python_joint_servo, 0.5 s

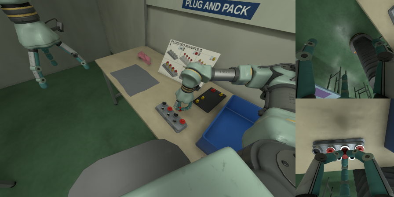R joints 88 69 -97 126 -128 101 46, 379 -332 110, 0 -1 -100, -94 34 -1, 9, tips 0 -13 145, 12 6 145, -10 6 145. L joints 121 27 -99 81 -107 124 -80, 521 154 385, 0 0 -100, 0 -100 0, 142, tips 0 82 147, 71 -41 147, -71 -41 147. Torso joints 389. Base. Head -20 48. Camera 100 -28 602, 63 -23 -75, -34 -94 0
right.servo_j([1.532, 1.197, -1.687, 2.198, -2.228, 1.758, 0.811])
right.gripper.move(0.009)
right.move_thumb(0.000, -0.013, 0.145)
right.move_index(0.012, 0.006, 0.145)
right.move_middle(-0.010, 0.006, 0.145)
left.servo_j([2.110, 0.479, -1.724, 1.414, -1.872, 2.165, -1.389])
left.gripper.move(0.142)
left.move_thumb(0.000, 0.082, 0.147)
left.move_index(0.071, -0.041, 0.147)
left.move_middle(-0.071, -0.041, 0.147)
torso.move(0.389)
base.move(0.000, 0.000, 0.000)
head.move(-0.348, 0.838)

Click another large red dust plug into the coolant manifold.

right.servo_j([1.521, 1.164, -1.675, 2.225, -2.233, 1.766, 0.869])
right.gripper.move(0.000)
right.move_thumb(0.000, -0.003, 0.141)
right.move_index(-0.001, 0.000, 0.137)
right.move_middle(0.002, -0.001, 0.138)
left.servo_j([2.109, 0.479, -1.724, 1.415, -1.872, 2.165, -1.388])
